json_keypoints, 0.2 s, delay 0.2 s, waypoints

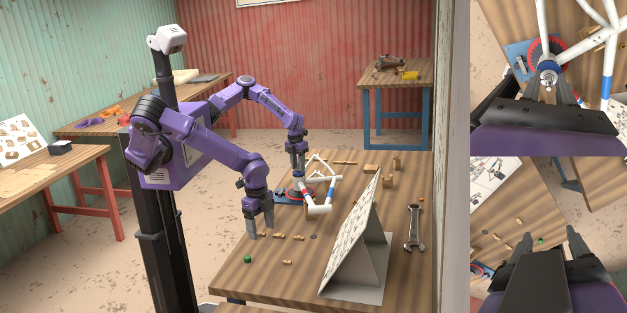R 471 -280 222, 0 0 -100, -39 -92 0, 69. L 420 362 157, 1 0 -100, 92 -40 0, 32. Base. Camera 929 -1399 933, -39 85 -35, 92 37 -13
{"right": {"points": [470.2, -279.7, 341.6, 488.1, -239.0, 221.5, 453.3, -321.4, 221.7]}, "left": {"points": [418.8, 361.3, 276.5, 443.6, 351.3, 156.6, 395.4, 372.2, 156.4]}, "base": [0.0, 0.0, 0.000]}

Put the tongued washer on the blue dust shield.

{"right": {"points": [470.2, -279.9, 341.5, 488.0, -239.2, 221.4, 453.2, -321.6, 221.6]}, "left": {"points": [420.2, 361.7, 264.4, 429.2, 357.9, 144.4, 410.4, 365.9, 144.5]}}
